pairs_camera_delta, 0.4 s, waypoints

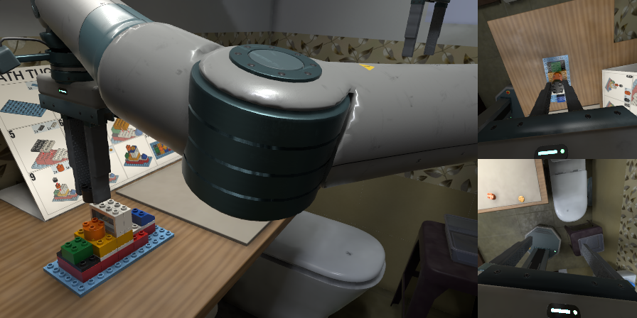R 466 -280 917, -5 93 38, 73 -22 65, 128. L -219 46 532, -4 92 38, -83 -24 50, 30. Camera 385, 5 -93 -38

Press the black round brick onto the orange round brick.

R: position x=+0 y=+0 z=+0 rotation rx=+0.0 ry=+0.0 rz=+0.1 | L: position x=-5 y=+16 z=+2 rotation rx=-0.2 ry=-0.2 rz=+0.3 grip=-30
